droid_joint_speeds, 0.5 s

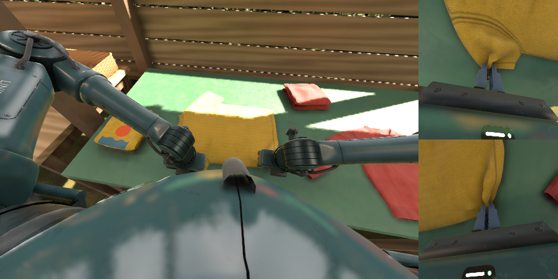R joints 86 48 -115 136 -134 75 -81, 350 -162 16, 35 0 -94, -2 -100 0, 4. L joints 94 31 -121 136 -115 70 -71, 283 105 15, 11 0 -99, -2 -100 0, 7. Torso joints 355. Base. Head 9 54. Camera 101 11 473, 58 9 -81, 15 -99 0

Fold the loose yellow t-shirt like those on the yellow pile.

[0.08, 0.01, 0.06, -0.05, 0.26, -0.02, -0.13, 0.97, 0.09, 0.03, 0.08, 0.00, 0.20, 0.02, -0.09, 0.98, 0.000, 0.000, 0.000, 0.000, 0.00, 0.00]
